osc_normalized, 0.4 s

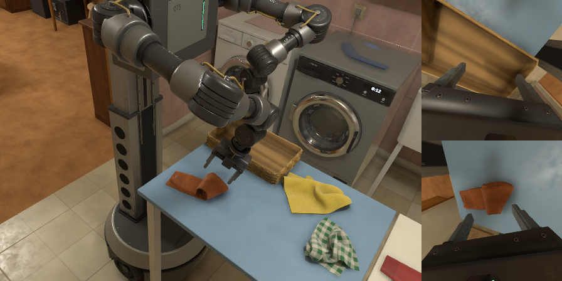R 388 -147 107, -37 -9 -93, 90 20 -38, 85. L 340 109 133, 0 0 -100, -99 -17 0, 110. Base. Camera 769 -894 903, -39 68 -62, 83 55 9

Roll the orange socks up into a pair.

[0.107, 0.017, -0.193, -0.079, 0.433, -0.002, -0.55, 0.000, 0.000, 0.000, 0.000, 0.000, 0.000, -1.00, 0.000, 0.000, 0.000]
